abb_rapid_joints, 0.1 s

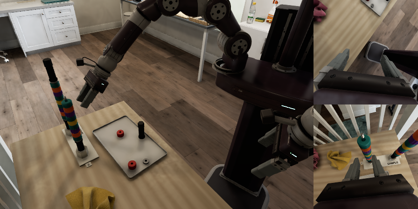R joints 47 39 28 71 85 20 74, 527 -574 286, 66 -20 -73, -30 -95 0, 37. L joints -6 31 -3 117 37 41 77, 420 60 327, -5 -40 -92, -98 -16 12, 94. Torso joints 812. Base. Camera 873 60 763, -63 -49 -60, -61 79 0
T_ROB_R: MoveAbsJ [46.7,38.8,28.3,71.5,84.6,19.8,73.6], vmax, fine, tool0;
T_ROB_R: g_MoveTo 37.3;
T_ROB_L: MoveAbsJ [-6.0,31.4,-3.3,117.1,37.3,41.5,76.8], vmax, fine, tool0;
T_ROB_L: g_MoveTo 94.0;
Set_torso [812.4];
Set_base [0.0,0.0,0.0];

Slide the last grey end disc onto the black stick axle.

T_ROB_R: MoveAbsJ [48.3,35.3,37.4,71.2,90.0,25.5,59.8], vmax, fine, tool0;
T_ROB_R: g_MoveTo 36.3;
T_ROB_L: MoveAbsJ [-6.0,31.6,-3.2,117.0,37.5,41.3,76.7], vmax, fine, tool0;
Set_torso [813.7];
Set_base [-0.2,-0.1,0.0];
